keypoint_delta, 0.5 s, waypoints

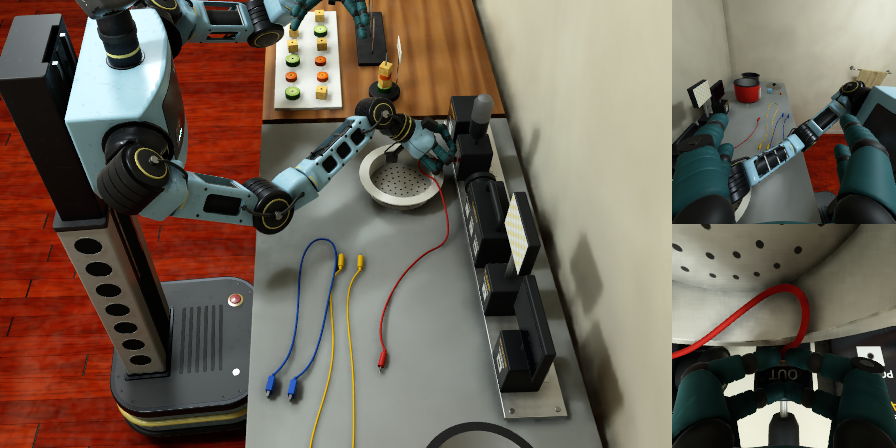R 255 1063 1075, 81 59 3, -4 0 100, 2, tips 19 -10 108, 19 8 109, -19 5 109, -19 -5 109. L -14 742 1113, -8 22 -97, -99 -11 6, 112, tips 19 66 131, 19 -66 131, -19 -66 131, -19 66 131. Base. Camera 1981, 0 77 64, 100 0 0

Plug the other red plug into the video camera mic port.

R499500500500499478498499522t500490501i500512499m500515501r500485501 L499500500501499500501499500 B500500500
